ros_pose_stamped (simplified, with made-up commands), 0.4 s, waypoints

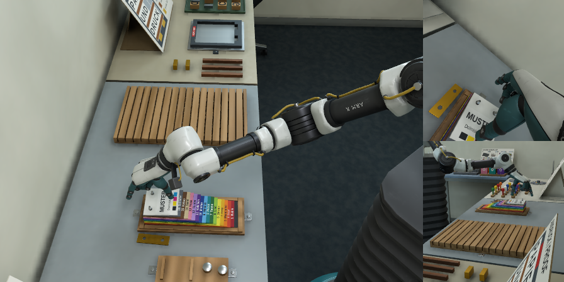R 477 -571 908, 0 0 -100, 80 -61 0, 69, tips 15 -10 124, 17 105 124, 5 42 76, -10 41 66, -21 39 60. Base. Camera 747 57 1853, -41 -54 -74, -79 61 0
pose: {position: {x: 0.4772, y: -0.5709, z: 0.9079}, orientation: {x: -0.896, y: -0.444, z: 0.001, w: 0.001}}
gripper: {position: 0.0686}
thumb: {thumb_x: 0.0153, thumb_y: -0.0097, thumb_z: 0.1236}
index: {index_x: 0.0165, index_y: 0.1055, index_z: 0.1238}
middle: {middle_x: 0.0053, middle_y: 0.0423, middle_z: 0.0763}
ring: {ring_x: -0.0099, ring_y: 0.0407, ring_z: 0.0658}
little: {little_x: -0.0211, little_y: 0.0387, little_z: 0.0599}
base: {forward: 0.0000, left: 0.0000, turn_left: 0.000}

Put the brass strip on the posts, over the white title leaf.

pose: {position: {x: 0.4835, y: -0.5630, z: 0.9089}, orientation: {x: -0.896, y: -0.444, z: 0.003, w: 0.000}}
gripper: {position: 0.0680}
thumb: {thumb_x: 0.0152, thumb_y: -0.0099, thumb_z: 0.1241}
index: {index_x: 0.0155, index_y: 0.1033, index_z: 0.1249}
middle: {middle_x: 0.0060, middle_y: 0.0432, middle_z: 0.0745}
ring: {ring_x: -0.0099, ring_y: 0.0407, ring_z: 0.0659}
little: {little_x: -0.0208, little_y: 0.0388, little_z: 0.0599}
base: {forward: -0.0001, left: -0.0001, turn_left: 0.000}
